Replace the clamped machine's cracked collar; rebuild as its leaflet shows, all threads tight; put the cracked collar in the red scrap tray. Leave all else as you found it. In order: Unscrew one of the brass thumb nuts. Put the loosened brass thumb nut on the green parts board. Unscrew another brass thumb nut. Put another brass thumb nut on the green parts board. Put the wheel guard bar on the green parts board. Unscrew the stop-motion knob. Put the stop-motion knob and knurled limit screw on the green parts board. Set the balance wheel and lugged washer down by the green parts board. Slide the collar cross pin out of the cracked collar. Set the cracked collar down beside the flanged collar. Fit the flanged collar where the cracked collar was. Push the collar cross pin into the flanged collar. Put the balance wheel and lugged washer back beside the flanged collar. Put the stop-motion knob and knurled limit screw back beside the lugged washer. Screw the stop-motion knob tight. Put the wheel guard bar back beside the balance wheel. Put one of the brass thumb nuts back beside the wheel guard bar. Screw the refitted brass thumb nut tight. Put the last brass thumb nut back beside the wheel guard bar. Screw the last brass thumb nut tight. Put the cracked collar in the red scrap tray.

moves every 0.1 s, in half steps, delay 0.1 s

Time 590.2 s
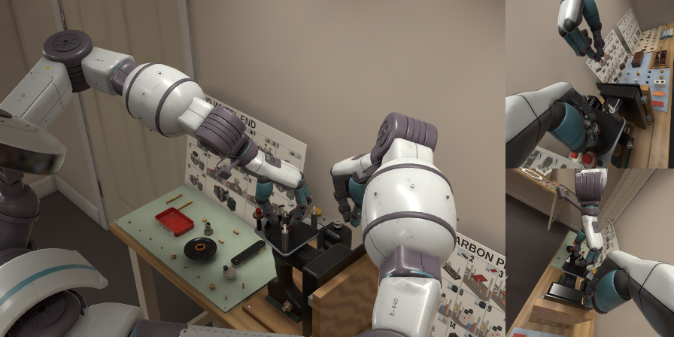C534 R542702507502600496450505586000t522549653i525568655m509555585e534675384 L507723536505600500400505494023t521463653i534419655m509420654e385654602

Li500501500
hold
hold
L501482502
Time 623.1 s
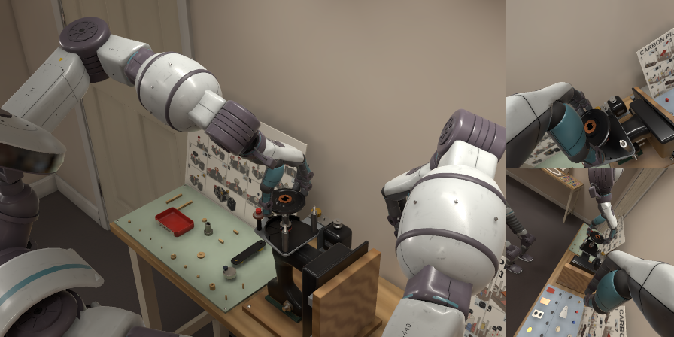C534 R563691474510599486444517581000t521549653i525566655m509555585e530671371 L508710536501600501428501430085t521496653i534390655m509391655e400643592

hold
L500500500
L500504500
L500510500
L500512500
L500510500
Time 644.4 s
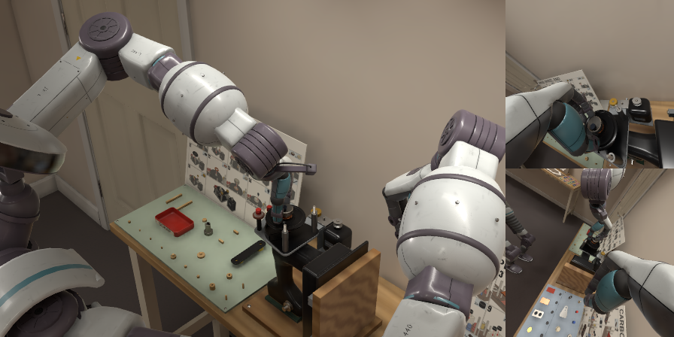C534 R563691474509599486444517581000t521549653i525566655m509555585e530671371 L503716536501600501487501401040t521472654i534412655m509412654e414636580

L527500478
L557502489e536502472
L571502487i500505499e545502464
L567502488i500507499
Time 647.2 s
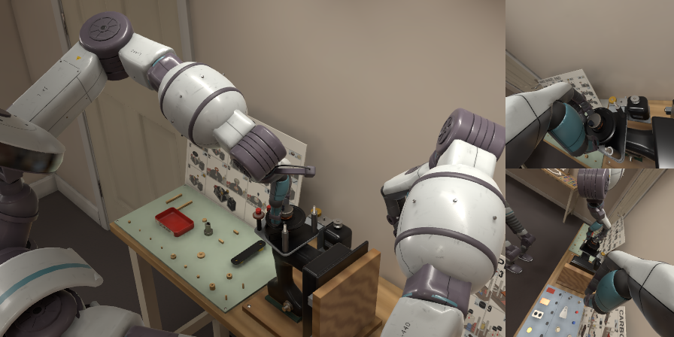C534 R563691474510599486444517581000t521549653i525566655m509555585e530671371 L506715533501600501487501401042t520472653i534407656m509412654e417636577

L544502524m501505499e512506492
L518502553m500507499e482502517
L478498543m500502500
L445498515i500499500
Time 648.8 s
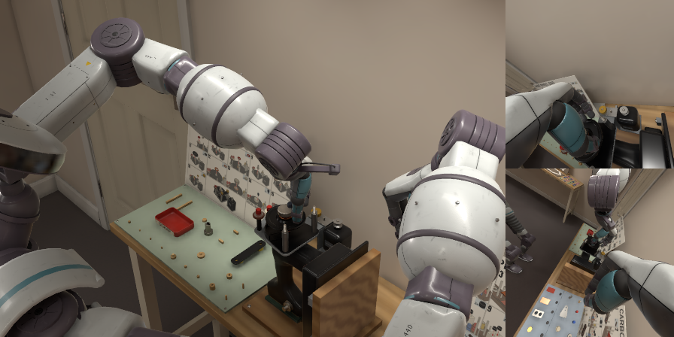C534 R564691474510599486444517581000t521549653i525566655m509555585e530671371 L515716537499600501487501401040t521472653i534412655m509412655e421638575

L432500510m500499500e453492533
L434500515t494496500e453494533
L454500486t494492499e483494510
L483500450e518492483
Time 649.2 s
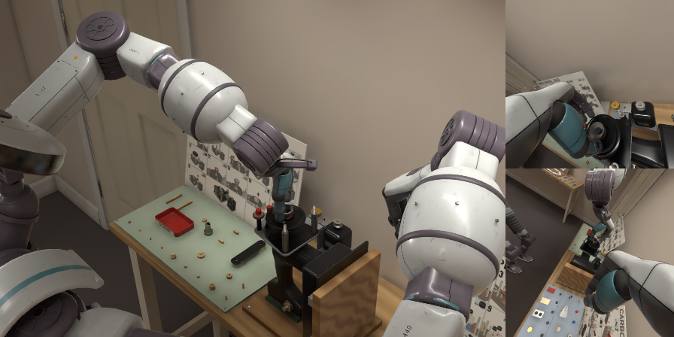C534 R563691474510599486444517581000t521549653i525566655m509555585e530671371 L504716540501600501487501401044t522476654i534412655m509412654e412636581

L524502451t500499500e540498468
L555502476
L570500485t501501500
L566502489i500506499
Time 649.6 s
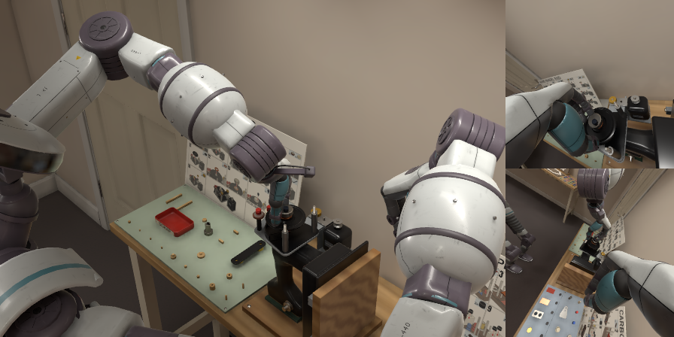C534 R563691475510599486443517581000t521549653i525566655m509555585e530671371 L504716534501600501487502401042t520472653i533407655m509412654e417636577

L547502525
L517502556i500501500m500507499e482502517
L476500542m500502499
L444498513
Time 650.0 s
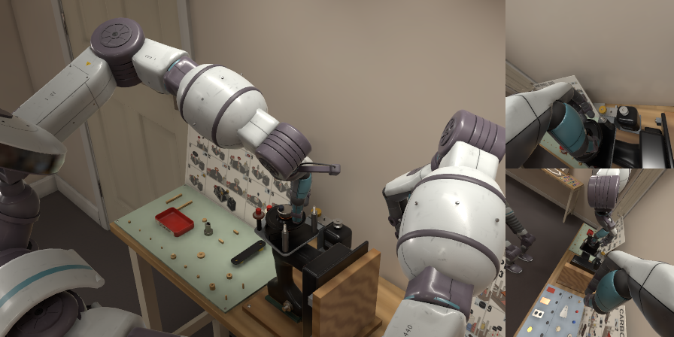C534 R564691474509599486444517581000t521549653i525566655m509555585e530671371 L515716537499600501487501401040t521472653i533412654m509412654e421638575

L432500510m500499500
L435500517
L454500486t494492499i500499500e482490508
L483500449
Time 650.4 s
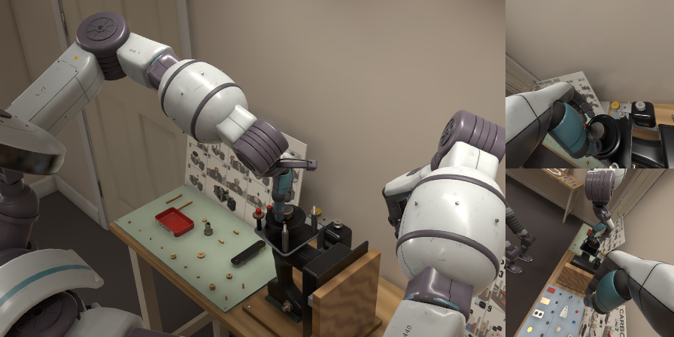C534 R563691474510599486444517581000t521549653i525566655m509555585e530671371 L504716540501600501487502401044t522477654i534412655m509412654e412636582

L524500451t500499500
L555502476
L570502485
L566502489i500507499e542506467
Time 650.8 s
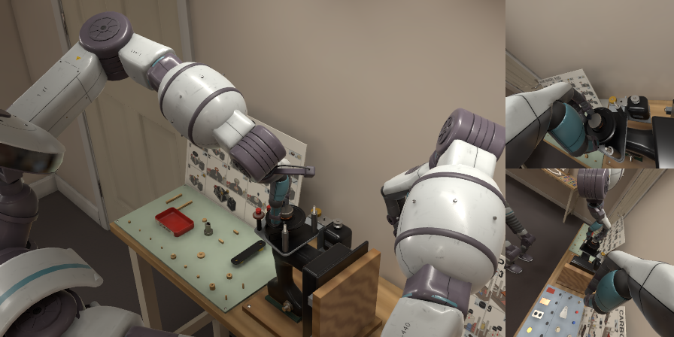C534 R563691474510599486444517581000t521549653i525566655m509555585e530671371 L506716533501600501487501401042t520472653i533406655m509412654e417636577

L547502525i500503500m501505499e514506491
L519502555i500501500m501507499e483504517
L476500542i500499500m500502500
L445498515
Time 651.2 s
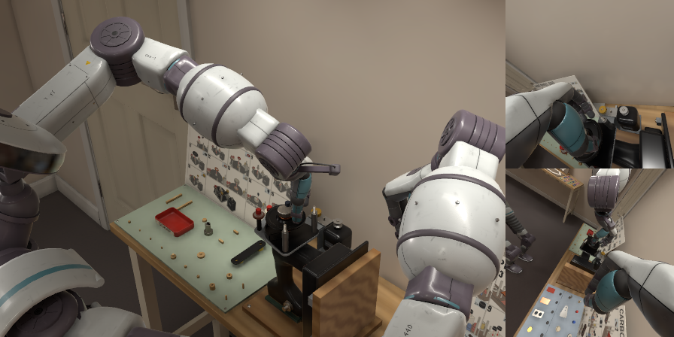C534 R564691474509599486444517581000t521549653i525566655m509555585e530671371 L515716537499600501487501401039t521472653i533413655m509412654e421637575

L430498511
L434500515m500499500
L454500486t494492499e482490508
L476502449t498494499e516486482
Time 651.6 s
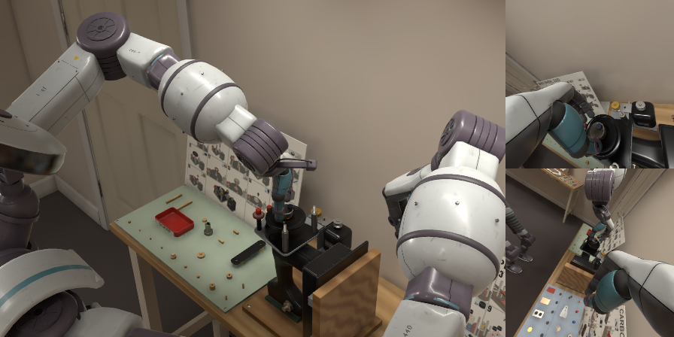C534 R563691474510599486444517581000t521549653i525566655m509555585e530671371 L504716540501600501487502401044t522476654i533412654m509412654e412636582

L494502450t500499500e523490478
Le511498490
Lt501501500
Ri501498500 Li501504500
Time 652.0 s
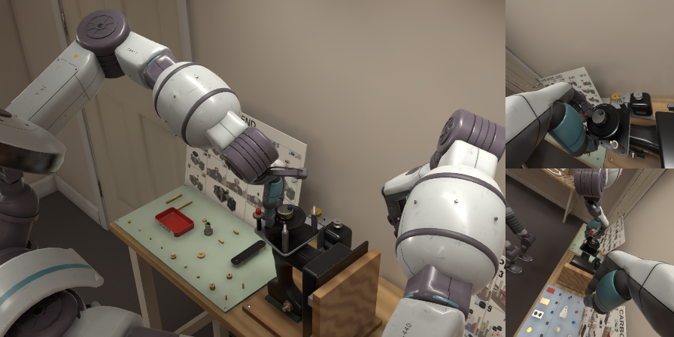C534 R563691474510599486444517581000t521549653i525566655m509555585e530671371 L501716533501600502487502401042t520472653i533408655m509411654e414635579

L507500501i501505500
Rt500502499 L532500498i500505500
L557500495i500505499
L574502488i501507499
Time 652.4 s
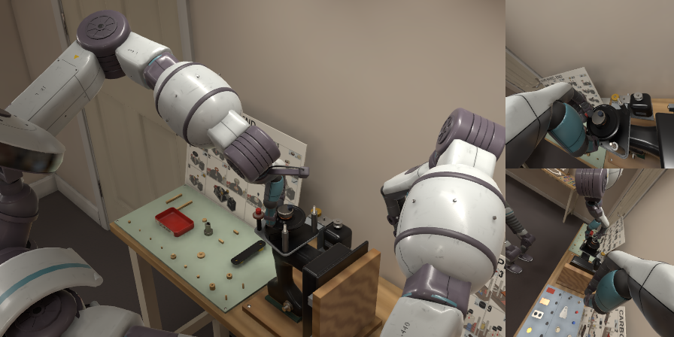C534 R563691475510599486444517581000t521549653i526566655m509555585e530671371 L502716533500600501487501401042t521472653i533408655m509411655e416635578

L569502488i500509498
L546502523i500504499m500504499e514506491
Ri500498499 L516502554i500498500m500506498e482502517
L475500545m500502500e465498529
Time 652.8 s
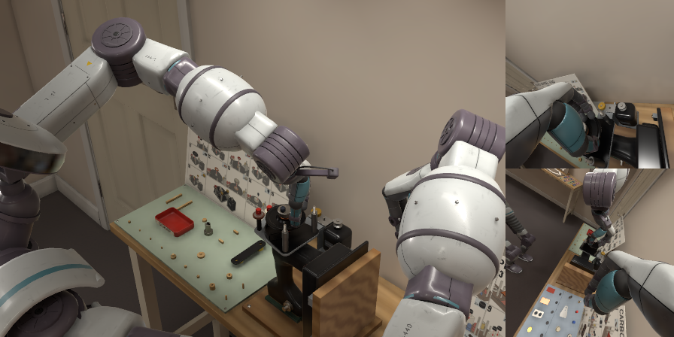C534 R564691474509599486444517581000t521549652i526566655m509555585e530671371 L515716533499600501487501401039t521472653i534415654m509410655e423637574

Ri500498499 L443500515i500497501e461494529
L432498510e452490534
L437500516e453494533
L456498485t494492499e481492511
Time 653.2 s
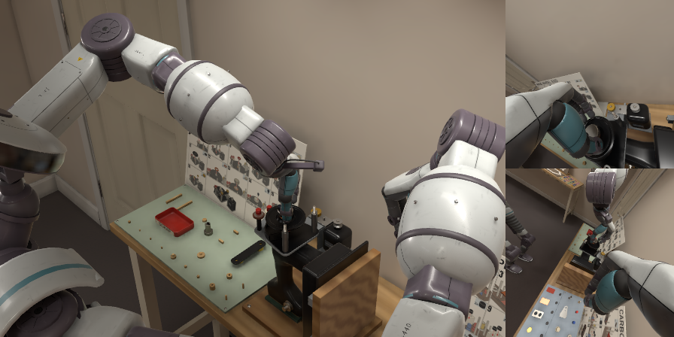C534 R563691474510599486444517581000t521549652i526566655m509555585e530671371 L507716539501600501487501401046t525479654i534412655m509412655e415636580

L482500451e518492483
L524502451t500499500e540498468
L557502476
Ri500497499 L570502485
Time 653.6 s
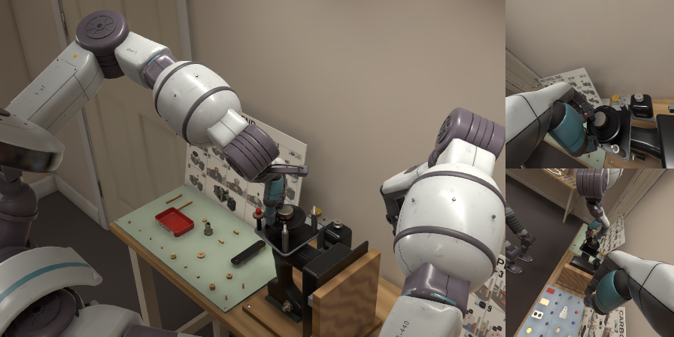C534 R563691475510599486443517581000t521549652i526566655m509555585e530671371 L502716534501600501487501401040t520471653i534409655m509412655e415635579

L566500489t501501500i500506499
Rt501503500 L544500524
L516502554m500506498e482502517
L476500544i500499500
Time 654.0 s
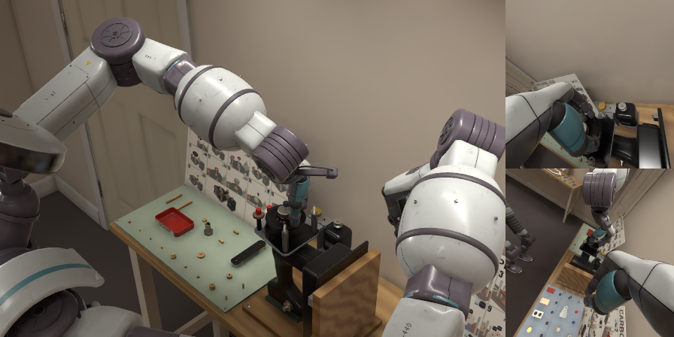C534 R563691474510599486444517581000t521549653i525566655m509555585e530671371 L515716534500600501487501401040t521472653i534412654m509411655e423638574

L445498515m500500499
L432500510m500499500
L435500517t494496500
Rt500502499 L456500485t494492499e484490508
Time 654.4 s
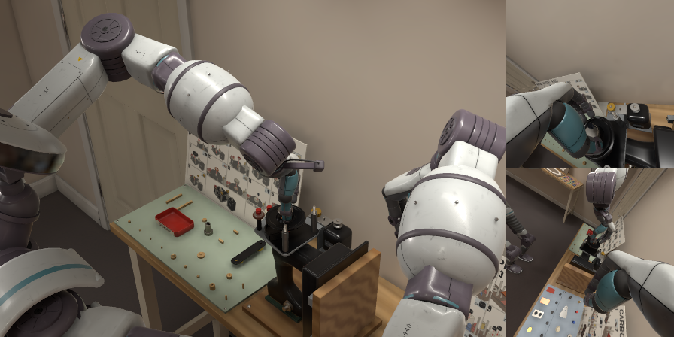C534 R563691474510599486444517581000t521549653i525566655m509555585e530671371 L507716539501600501486501401046t525479654i534412655m509412654e415636580

L483500449
Ri500498500 L525500449t500499500
L557502476
L571502487t502501500i500504499
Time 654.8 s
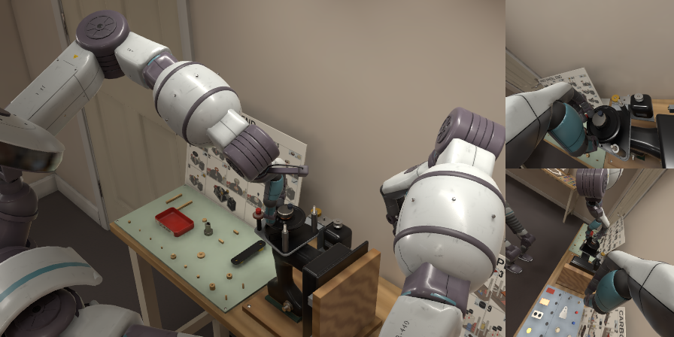C534 R563691475510599486443517581000t521549653i525566655m509555585e530671371 L502716534501600501487501401041t520472653i534408655m509412654e415635579

Rt501502499i501497499 L565502492i500507499e540506468
L544500524e510504493
L516500554i500500501m500506499e483504517
L476500542m500502500e467500529
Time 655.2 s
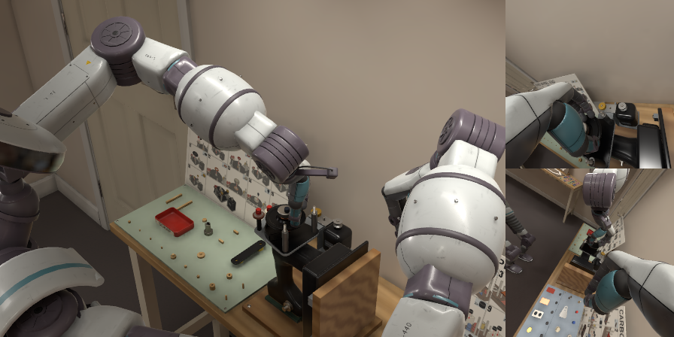C534 R563691474510599486444517581000t521549653i525565655m509555585e530671371 L515716534500600501487501401040t521472653i534413654m509410654e422637574

L445500515e461492529
L432500510e453492533
L434500515t494496499m500499500e453494533
L454500486t494492499e481494511
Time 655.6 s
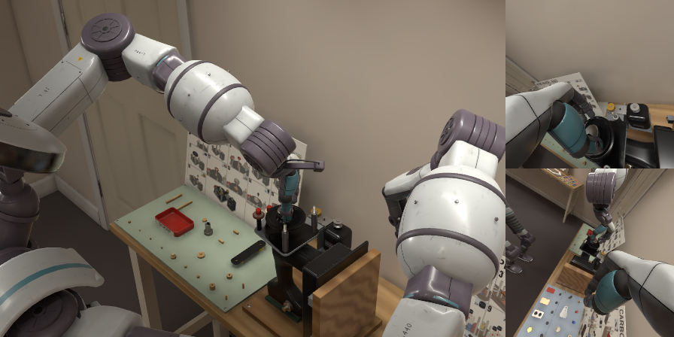C534 R563691474510599486444517581000t521549653i526565655m509555585e530671371 L507716539501600501486501401047t525479654i534412655m509412654e415636580

L483500450e520494482
L525502451t500499500e540498468
L557500476
L570500485i500504499
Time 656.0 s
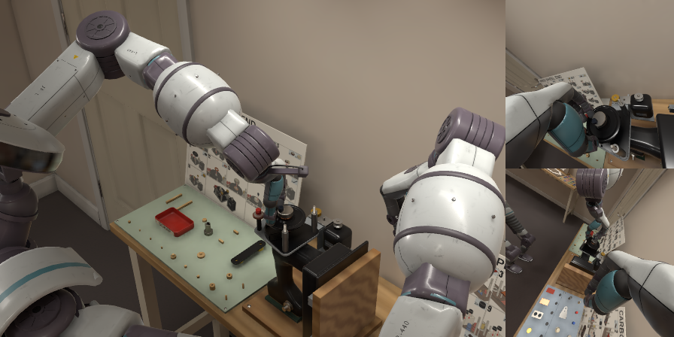C534 R563691475510599486443517581000t521549653i526565655m509555585e530671371 L502716534501600501487501401041t520472653i534409656m509411654e415635579

L564500490
L545500525m501505499
L516502554m500507499e482506519
L476502544e466494527
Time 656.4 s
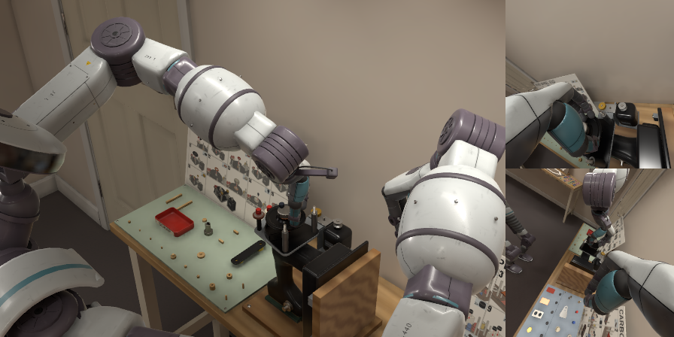C534 R563691474510599486444517581000t521549653i526565655m509555585e530671371 L515716534500600501487501401040t521472653i534412655m509410654e422638574

L445500515m500501500
L432500510t499500500m500499500
L434500515t494496500i500499500
L454500486t495492499
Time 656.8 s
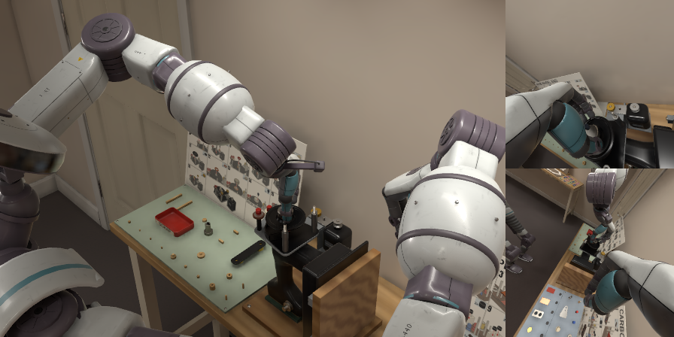C534 R563691474509599486444517581000t521549653i526565655m509555585e530671371 L507716539501600501487501401046t525479654i534412655m509413654e415636580

L482500451e519490480
L524502451t500499500e541494465
L557500476t501501500e542502467
L570500485e545510468
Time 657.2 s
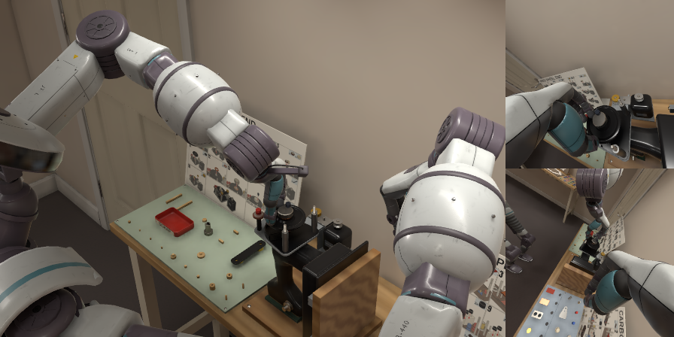C534 R563691475510599486443517581000t521549653i526565655m509555585e530671371 L502716534501600501487502401041t520471653i533409655m509412654e415635579

L564502490i500507499e541510470
L545500525i500503500e513510494
L516502554i500501500m500507499e482508519
L477500541i500499500m500502500e467500529
